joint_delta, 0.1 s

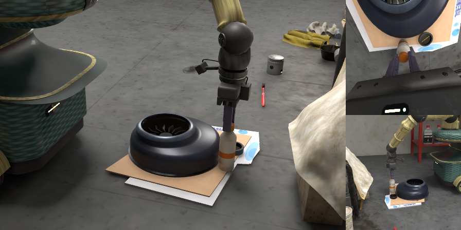R joints -39 83 -41 95 -95 -41 131, 539 91 140, 0 1 -100, 2 100 1, 25. Torso joints 169. Camera 698 -982 692, -25 86 -44, 96 28 2

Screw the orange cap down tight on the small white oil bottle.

R496504496499499499585515
